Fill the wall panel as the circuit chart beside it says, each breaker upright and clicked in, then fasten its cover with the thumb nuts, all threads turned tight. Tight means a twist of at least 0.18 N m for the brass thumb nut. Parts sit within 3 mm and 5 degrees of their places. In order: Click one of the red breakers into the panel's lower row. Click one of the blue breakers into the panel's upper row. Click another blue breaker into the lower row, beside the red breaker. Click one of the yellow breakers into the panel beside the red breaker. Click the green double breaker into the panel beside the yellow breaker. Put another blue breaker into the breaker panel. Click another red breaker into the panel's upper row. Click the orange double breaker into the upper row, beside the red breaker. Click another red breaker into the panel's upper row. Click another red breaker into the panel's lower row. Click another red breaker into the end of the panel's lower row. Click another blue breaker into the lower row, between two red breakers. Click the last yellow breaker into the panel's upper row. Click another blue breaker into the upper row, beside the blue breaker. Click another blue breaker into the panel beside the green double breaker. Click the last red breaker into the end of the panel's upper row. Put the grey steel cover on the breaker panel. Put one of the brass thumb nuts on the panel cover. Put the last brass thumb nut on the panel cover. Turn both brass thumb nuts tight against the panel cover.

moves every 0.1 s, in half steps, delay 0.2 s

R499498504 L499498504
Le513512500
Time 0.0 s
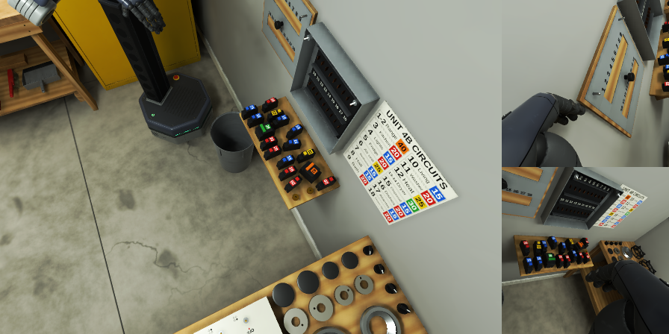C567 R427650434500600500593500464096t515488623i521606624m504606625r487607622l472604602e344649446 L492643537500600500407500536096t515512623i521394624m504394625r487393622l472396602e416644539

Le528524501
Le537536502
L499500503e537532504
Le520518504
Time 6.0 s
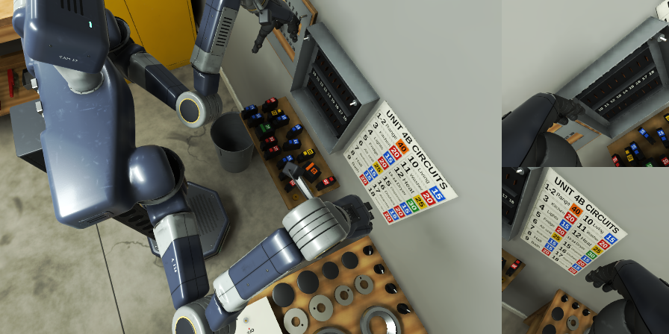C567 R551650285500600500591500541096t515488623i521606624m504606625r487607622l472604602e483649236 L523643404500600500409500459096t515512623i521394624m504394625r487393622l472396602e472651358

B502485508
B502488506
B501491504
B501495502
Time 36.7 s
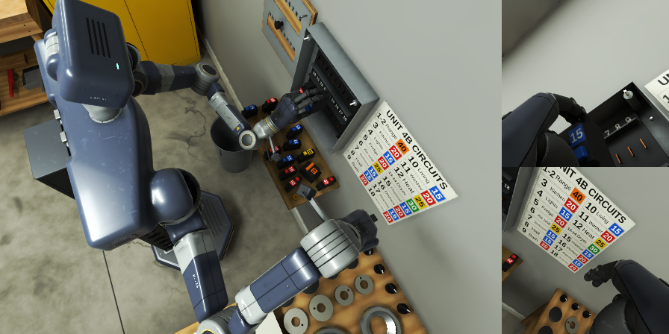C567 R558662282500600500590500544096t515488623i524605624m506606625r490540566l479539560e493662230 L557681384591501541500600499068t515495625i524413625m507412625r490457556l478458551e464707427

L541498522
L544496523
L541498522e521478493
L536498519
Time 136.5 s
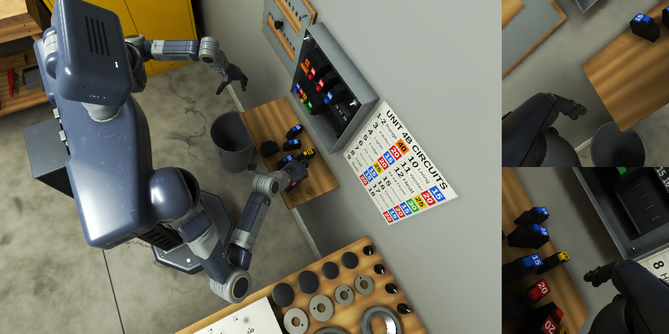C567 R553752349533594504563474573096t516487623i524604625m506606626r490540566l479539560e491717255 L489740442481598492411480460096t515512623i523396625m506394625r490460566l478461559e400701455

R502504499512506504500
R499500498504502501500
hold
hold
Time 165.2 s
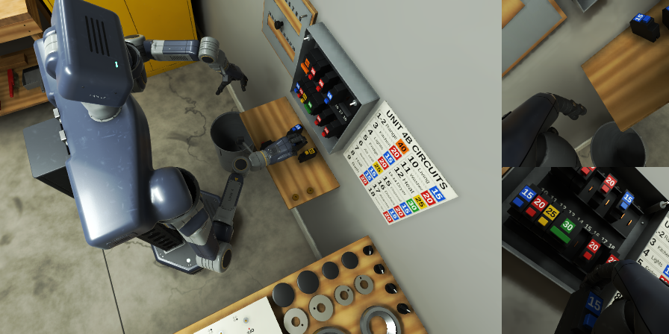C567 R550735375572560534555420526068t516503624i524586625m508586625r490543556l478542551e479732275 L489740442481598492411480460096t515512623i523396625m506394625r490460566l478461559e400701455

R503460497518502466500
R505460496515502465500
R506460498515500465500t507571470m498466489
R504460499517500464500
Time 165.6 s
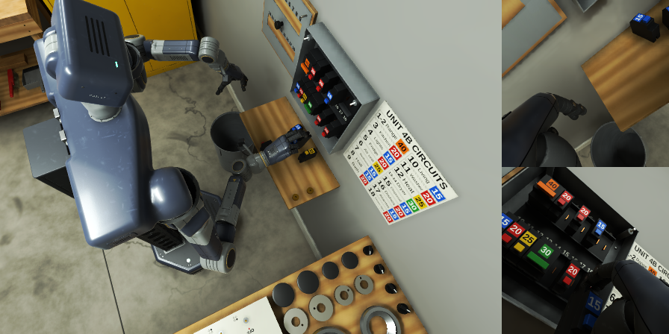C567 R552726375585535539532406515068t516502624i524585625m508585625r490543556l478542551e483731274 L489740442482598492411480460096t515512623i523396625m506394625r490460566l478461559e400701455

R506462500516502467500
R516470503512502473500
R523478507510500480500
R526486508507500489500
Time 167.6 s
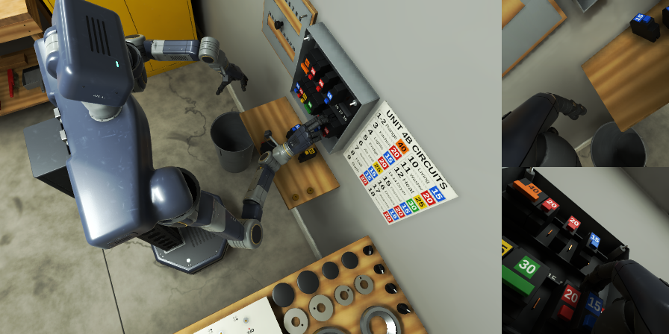C567 R574714385591500541500400499068t516502624i524585625m507585625r490543556l478542551e503725290 L489740442481598492411480460096t515512623i523396625m506394625r490460566l478461559e400701455

hold
hold
hold
R515500501
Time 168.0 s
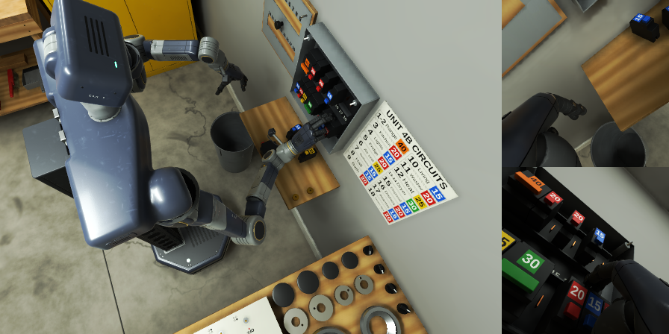C567 R576714386591500541500400499068t516502624i524585625m507585625r490543556l478542551e506723293 L489740442482598492411480460096t515512623i523396625m506394625r490460566l478461559e400701455

R525500506
R527500505t507571472
hold
R527500505
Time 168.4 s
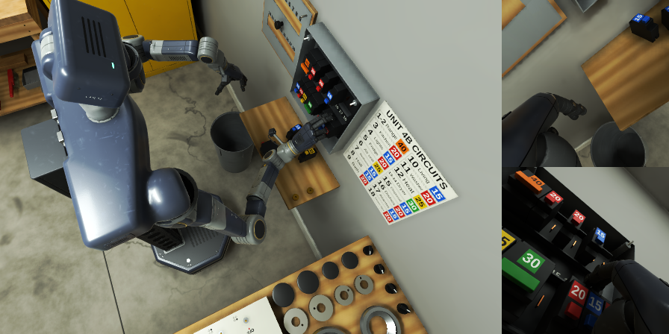C567 R577714386591500541500400499068t515502624i524585625m507585625r490543556l478542551e506723294 L488739441482598492411480460096t515512623i523396625m506394625r490460566l478461559e400701455

R525502504
R508502497
R490504491
R487502492
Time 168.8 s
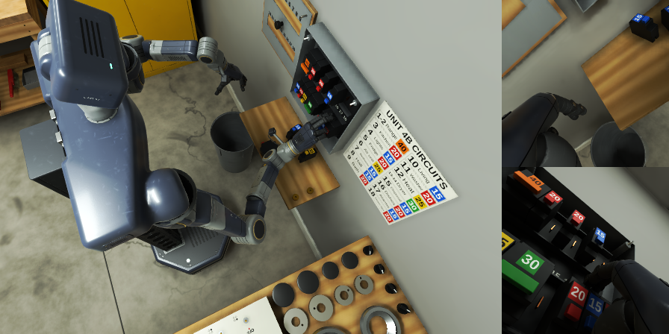C567 R576713386591500541501400498068t515501624i524584625m507584625r490543556l478542551e507723294 L488739441482598492411480460096t515512623i523396625m506394625r490460566l478461559e400701455

hold
hold
hold
hold
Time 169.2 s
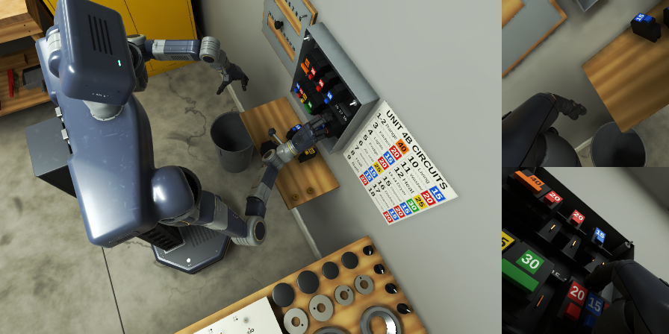C567 R576714386591500541501400499068t515502624i524584625m507585625r490543556l478542551e505724292 L489740442481598491411480460096t515512623i523396625m506394625r490460566l478461559e400701455

hold
hold
hold
R489498493
hold
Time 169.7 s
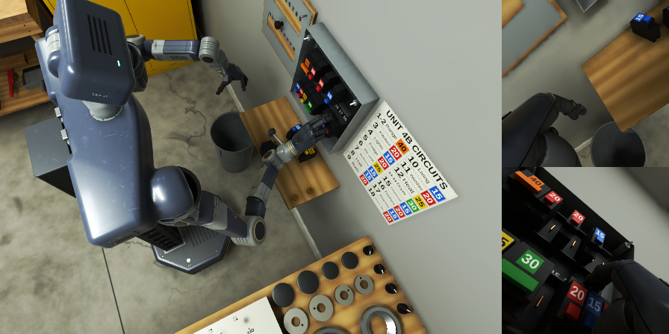C567 R576714386591500541501400499068t515502624i524584625m507585625r490543556l478542551e505724292 L489740442481598492411480460096t515512623i523396625m506394625r490460566l478461559e400701455

hold
R492500494t504558485i498473495m498474493
R494500496t501521500i499491500m499491499
Rt500499500i500501500m500501500
R491498493t500497500i500502500m501501500
R480498490t500497500i500503500m500503500
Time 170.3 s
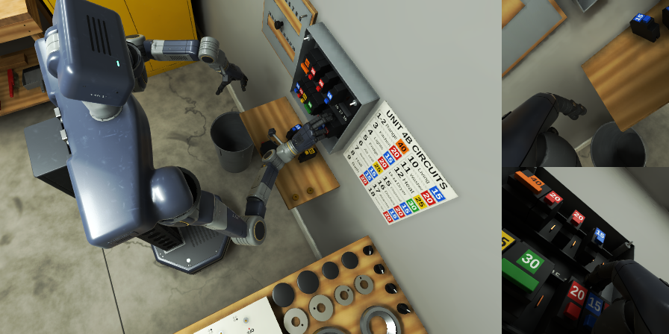C567 R576714386591500541501400499069t515501624i524586626m507586626r490543556l478542551e505724292 L489740442482598492411480460096t515512623i523396625m506394625r490460566l478461559e400701455

R467500484t500497500i500504500m500504500
R453502474499500503500t500492500i500512500m500513500r500500503l500498504
R441506470498498505500t500489498i500517499m500518500r500499504l500499503
R446512472495496510500r500498507l501498506
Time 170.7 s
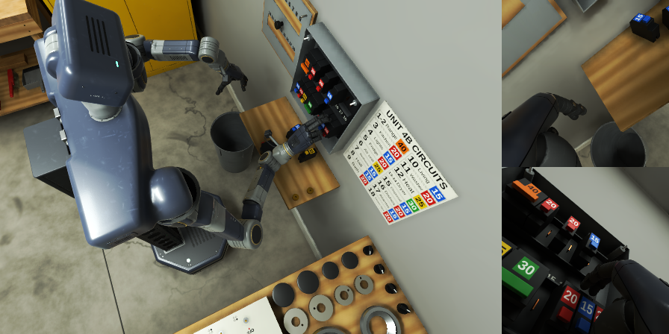C567 R571714383591500541501400499078t515497624i524589626m507590626r490543556l478542551e503725290 L489740442482598492411480460096t515512623i523396625m506394625r490460566l478461559e400701455

R459520478489496518500t500496499m499508499r500499504l500499503
R469528483485494524500t500499500r500501503l500500503
R476532487485492529500r500500502l500500502
R479534488485492529500r500500502
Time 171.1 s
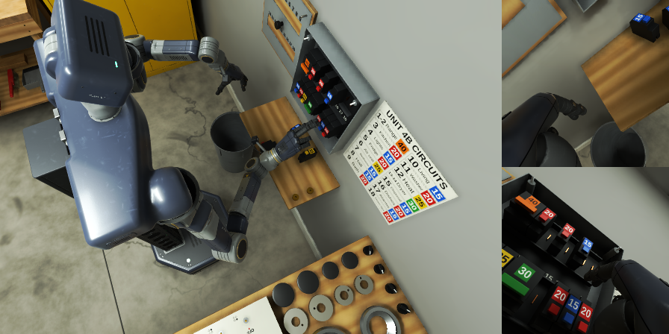C567 R561718378589513543512401505096t515487623i524606624m507606625r490541563l478540556e492730281 L489740442482598492411480460096t515512623i523396625m506394625r490460566l478461559e400701455

R478534486485492529500t500501500
R478534486483492531500r500499501l501500501
R481534488483492531500r500499501e471500478
R484534491483494531500
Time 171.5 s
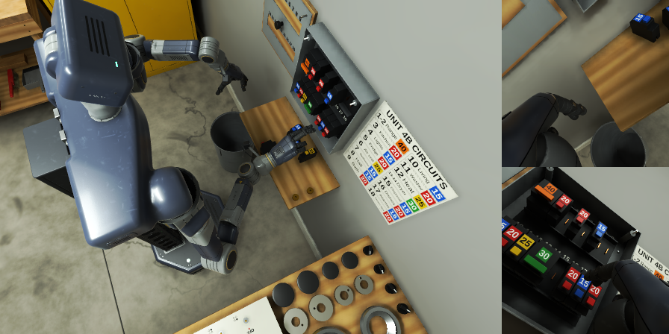C567 R556727376581537545533407518096t515487623i524606624m506607625r490541564l478540558e483730273 L489740442481598492411480460096t515512623i523396625m506394625r490460566l478461559e400701455

R492534494483496531500r500500501l500499501
R500534500483500529500r500500501
R510536503483504529500
R513536506483506531500
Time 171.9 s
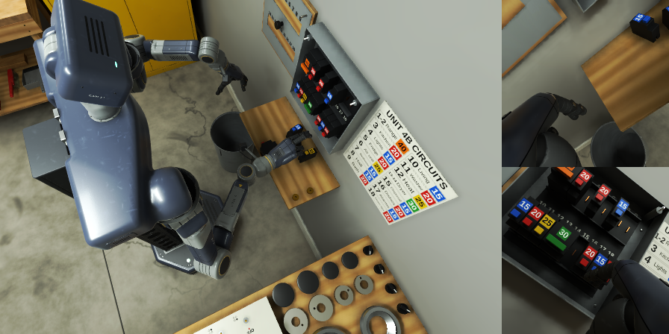C567 R553735375568561542552421531096t515488623i524606624m506607625r490540566l479539559e478731270 L489740442482598492411480460096t515512623i523396625m506394625r490460566l478461559e400701455

R515538506483508531500
R515538506483508531500
R517538505483506531500
R515536507483506529500
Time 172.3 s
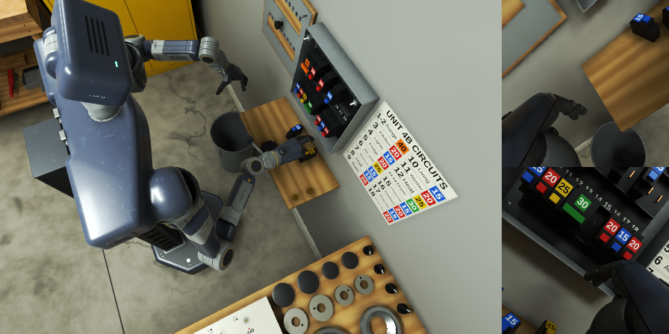C567 R556744376553580530570439537096t515488623i524606624m506607625r490540566l479539560e481732277 L489740442482598492411480460096t515512623i523396625m506394625r490460566l478461559e400701455

R515534507484508527500
R512524504488506521500
R507514502492504513500
R502506499496502508500
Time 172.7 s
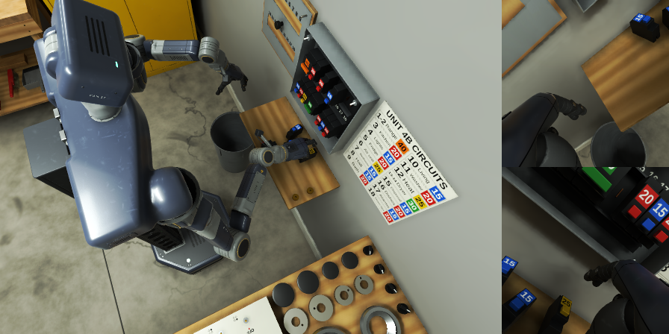C567 R559753377535592517583461540096t515488623i524606624m506607625r490540566l479539560e493729283 L489740442481598492411480460096t515512623i523396625m506394625r490460566l478461559e400701455

R497500499501500502500
hold
hold
R530526513499500503500t500508502i499496501m500495500
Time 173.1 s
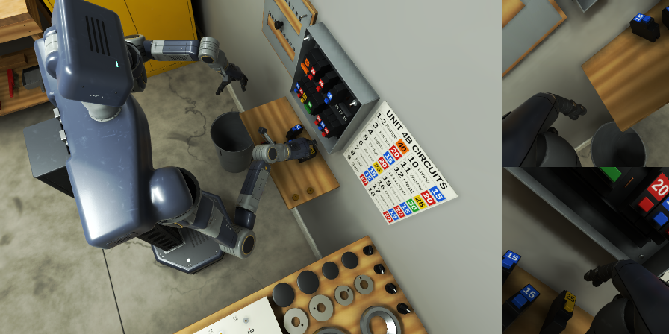C567 R559754378531594514585466539096t515488623i524606624m506607625r490540566l479539560e497728285 L489740442482598492411480460096t515512623i523396625m506394625r490460566l478461559e400701455

R560554526495500510500t500516502i499488501m500487500
R564566526488500525500i500488500m500487500e578452549
R554566521482500540500i500489499m500487500
R530546513488500532500i500491500m500494501
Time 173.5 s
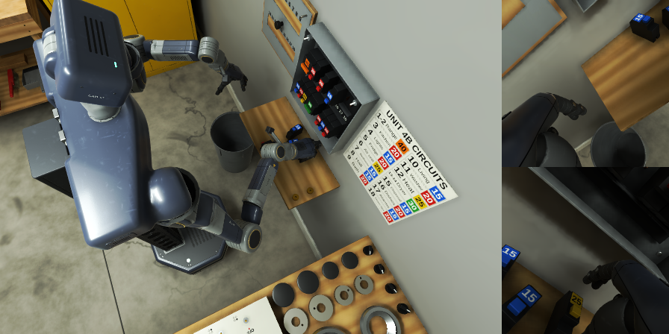C567 R567762381525596511587473540086t515497625i523597626m506598625r490540566l479539560e502725289 L489740442482598492411480460096t515512623i523396625m506394625r490460566l478461559e400701455

R508524504495500517500t500498498m500495500
R497512497t500507501i500493501m500495500r500500499
Rt502536498i499482499m500482497r500500497l500501498
Rt505560486i498471496m499472493l501500497
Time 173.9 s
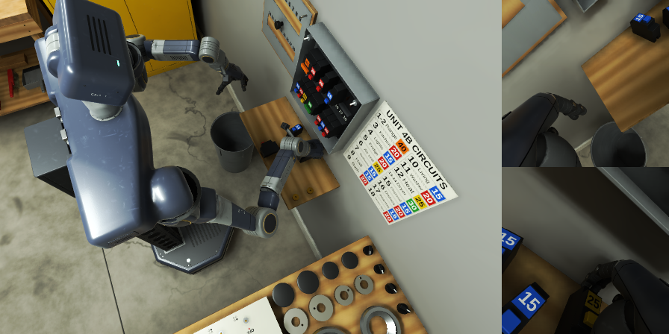C567 R572772384506600503591494542073t515501624i523589625m506590625r490540566l479539560e514717298 L489740442482598492411480460096t515512623i523396625m506394625r490460566l478461559e400701455

Rt506566479i498466494m499468491r500500497l501501497
R499500498t506565477i498464493m499467490r500500497l501501497
R497492497502500493500r500500497
R494480494504500488500i497464493r500500497l500500498
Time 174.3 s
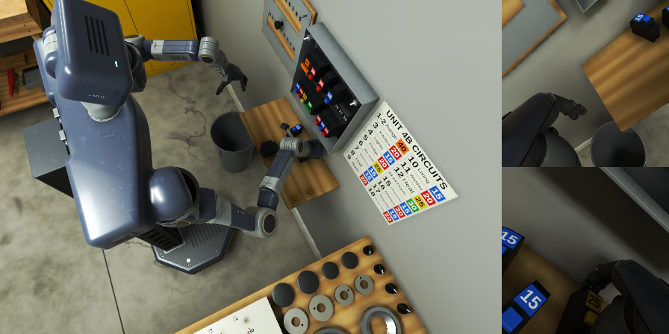C567 R572772384505600503591494542068t515505625i524588625m506588625r490540563l479539557e514717298 L489740442482598492411480460096t515512623i523396625m506394625r490460566l478461559e400701455

R487466492510500480500t507565477m499467491r500500497l500500498
R479456488514500472500
R464454483512500473500m499468491r500501497l500501498e457530462
R457450479509500478500e458528464
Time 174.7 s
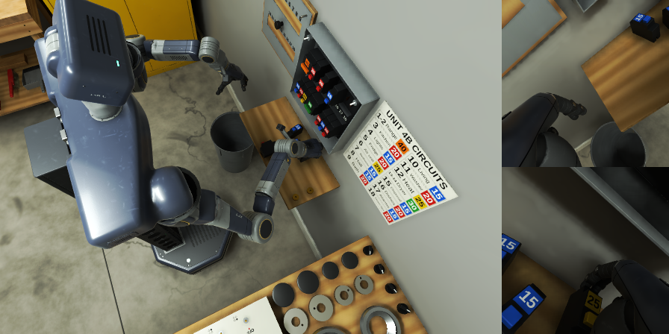C567 R570767383517598508589481541068t515504626i524587625m506587625r490540559l479540554e511719294 L489740442481598492411480460096t515512623i523396625m506394625r490460566l478461559e400701455

R452446478507502483500e457526473
R451442481506504485500i498465493r499501499l500501498e458522483
R461438490507508478500e462518494
R472436499509512471500e470516506
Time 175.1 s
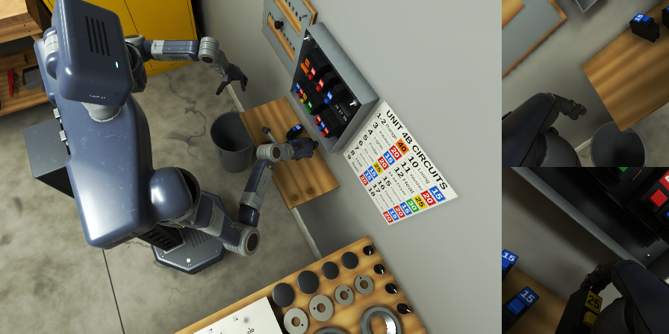C567 R561755379533593514585464538068t515504626i523587625m506587625r490541557l479541552e500726286 L489740442481598492411480460096t515512623i523396625m506394625r490460566l478461559e400701455

R476436504508514470500r500502499e479514514
R479434505510514467500e487510517
R479434505510514467500e494506519
R480434505510514467500e501502521
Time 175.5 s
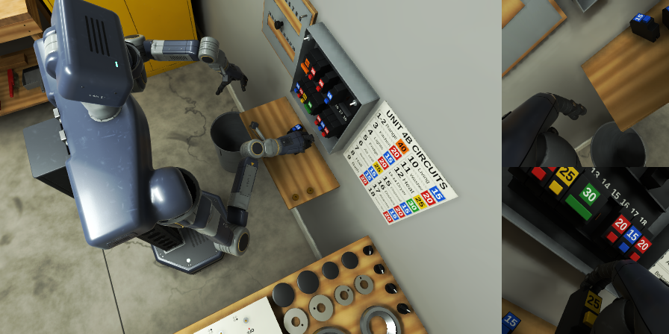C567 R556741379553583516579445528068t515504626i524587625m506587625r490543556l478542551e493730287 L489740442481598492411480460096t515512623i523396625m506394625r490460566l478461559e400701455

R480436505510514467500e508498523
R480436505510514467500e515496524
R483436506510510467500
R487436506510504467500
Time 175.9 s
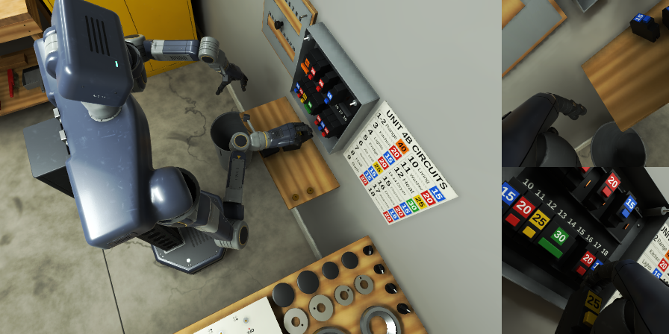C567 R553726381573566515564425515068t515504626i524587625m506587625r490543556l478542551e492731291 L489740442481598492411480460096t515512623i523396625m506394625r490460566l478461559e400701455

R489436506510496467500
R491436505510490467500
R493436505512488466500e524484485
R493436505512486466500e530480483
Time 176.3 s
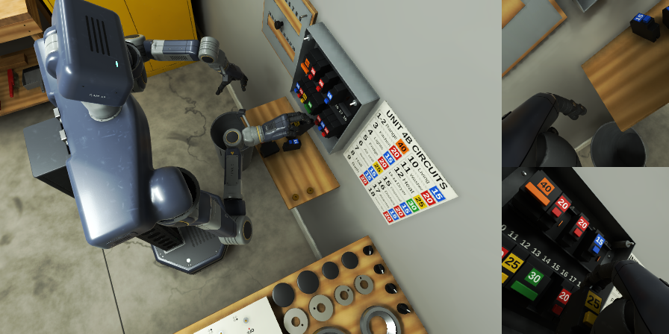C567 R550711383588545519544410508068t515504626i524587625m506587625r490543556l478542551e495730294 L489740442482598492411480460096t515512623i523396625m506394625r490460566l478461559e400701455

R494436506510486467500e533480484
R496436506510486467500
R496436506510486467500
R496440508510486467500
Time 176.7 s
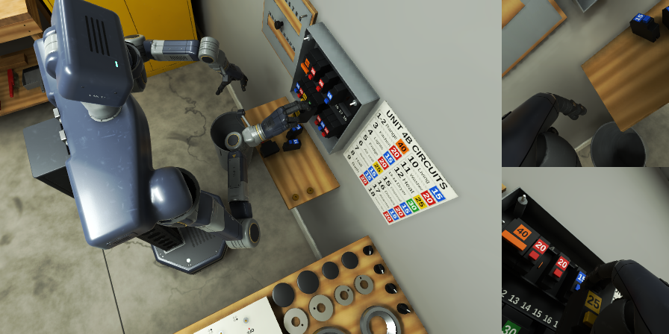C567 R549696385593519531519402504068t515504626i524587625m506587625r490543556l478542551e501726290 L489740442482598492411480460096t515512623i523396625m506394625r490460566l478461559e400701455

R508450510507488472500
R519464512506492481500
R523480511503496490500
R520492508
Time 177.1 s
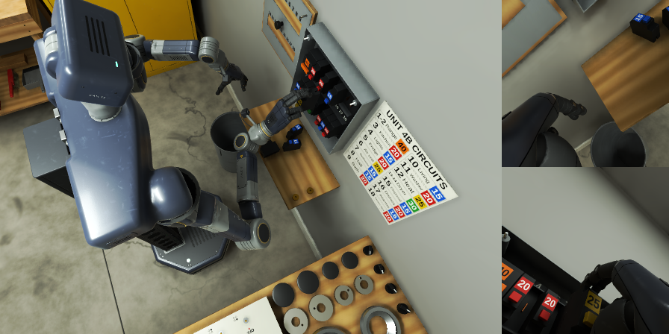C567 R551683388591497540497400499068t515504626i524587625m506587625r490543556l478542551e509721289 L489740442482598492411480460096t515512623i523396625m506394625r490460566l478461559e400701455

R511496502
R502498499502500499500
hold
hold
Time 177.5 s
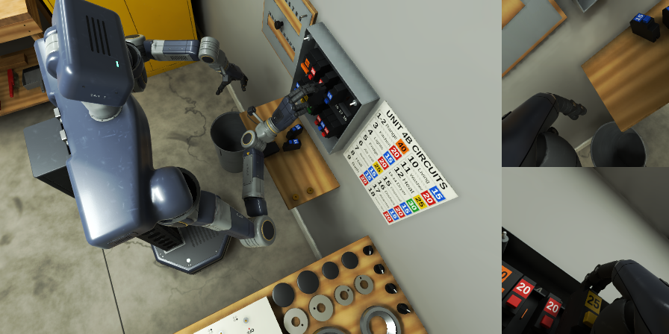C567 R554681390591494541494400498068t515504626i524587625m506587625r490543556l478542551e512718291 L489740442481598492411480460096t515512623i523396625m506394625r490460566l478461559e400701455

R509498501496498501500
R521498505494498502500
R534498512
R542498517
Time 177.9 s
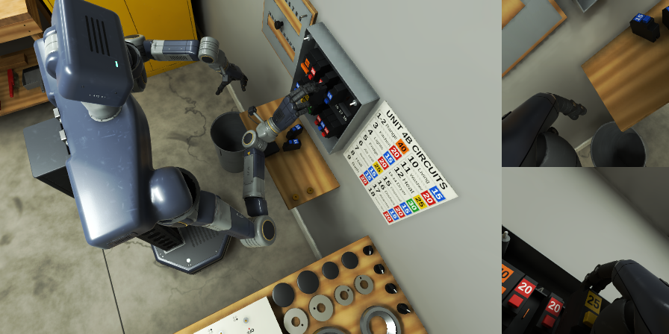C567 R556681391591495542495400499068t515504626i524587625m506587625r490543556l478542551e513718291 L489740442482598492411480460096t515512623i523396625m506394625r490460566l478461559e400701455

R545498518
R543498519
R537498515
R529498509
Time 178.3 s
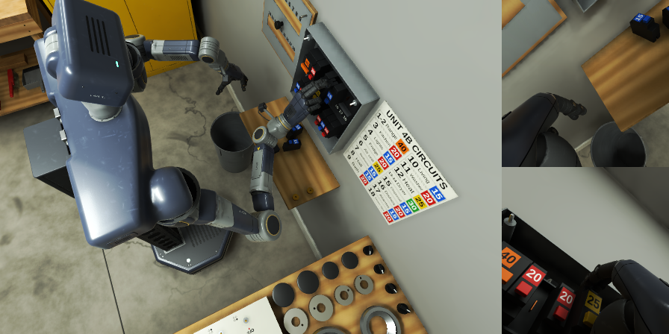C567 R565682395591495542495400500068t515504626i524587625m506587625r490543556l478542551e516714294 L489740442481598492411480460096t515512623i523396625m506394625r490460566l478461559e400701455

R514498504
R504498499
hold
hold
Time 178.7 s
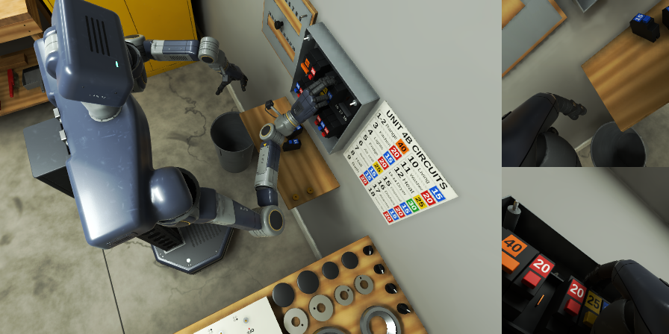C567 R570681397590495542495400500068t515504626i524587625m506587625r490543556l478542551e518712297 L489740442482598492411480460096t515512623i523396625m506394625r490460566l478461559e400701455

R516500503
R525500506
R527500505
hold
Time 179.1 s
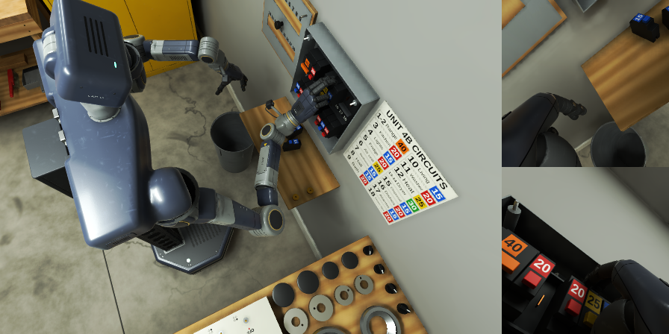C567 R571681398590495543495400499068t515504625i524586625m506587625r490543556l478542551e519712298 L488740442482598492411480460096t515512623i523396625m506394625r490460566l478461559e400701455

R527502505
R523502505
R506502498
R490502491e499502490
